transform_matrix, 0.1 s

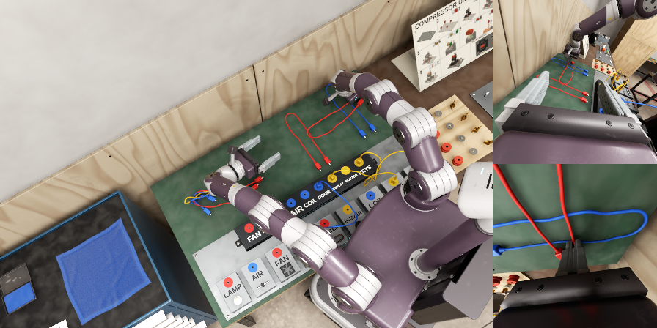R 485 -475 16, -7 -33 -94, 97 -23 0, 3. L 553 -32 214, -17 -96 -20, -98 14 16, 94. Base. Camera 85 398 1554, 33 -23 -91, -76 -64 -12
right matrix: 0.214 0.974 -0.075 0.485 0.915 -0.226 -0.334 -0.475 -0.342 0.003 -0.940 0.016; gripper: 0.003
left matrix: 0.123 -0.977 -0.173 0.553 -0.226 0.142 -0.964 -0.032 0.966 0.158 -0.204 0.214; gripper: 0.094
base: 0.000 0.000 0.000

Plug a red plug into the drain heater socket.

right matrix: 0.215 0.974 -0.074 0.495 0.915 -0.228 -0.334 -0.466 -0.342 0.004 -0.940 0.020; gripper: 0.000
left matrix: 0.123 -0.977 -0.173 0.553 -0.227 0.142 -0.963 -0.033 0.966 0.158 -0.205 0.213
